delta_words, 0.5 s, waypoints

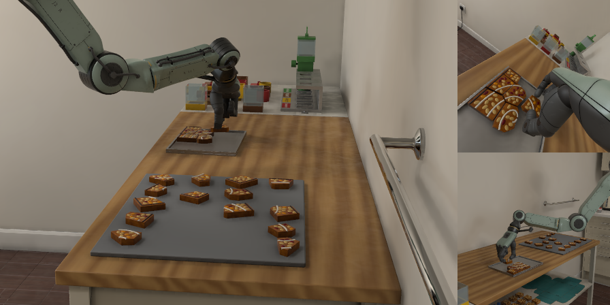R -19 476 2019, 0 100 0, 10 0 100, 22, tips 23 28 129, 23 84 131, 8 54 76, -14 52 67. Base. Camera 513, 0 26 96, 100 -1 0

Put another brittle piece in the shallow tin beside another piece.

R down 7 tipaway 2 ccw 1 tipleft 3 close 16t501504498i501494498m500499501r500500500 B500500500
